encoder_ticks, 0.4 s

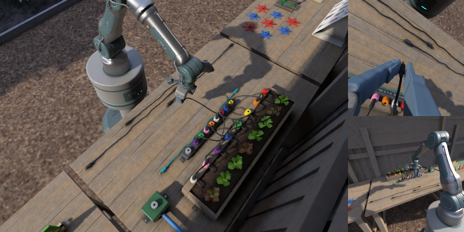R joints -6 24 99 5 69 -15, 516 70 129, -21 6 -98, -30 95 13, 14. Torso joints 66. Base. Camera 944 -373 987, -38 34 -86, 68 73 -1
1983,2324,3173,2108,2827,1878,14,66,0,0,2048

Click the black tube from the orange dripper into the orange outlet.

1974,2273,3243,2137,2638,1985,9,66,0,0,2048
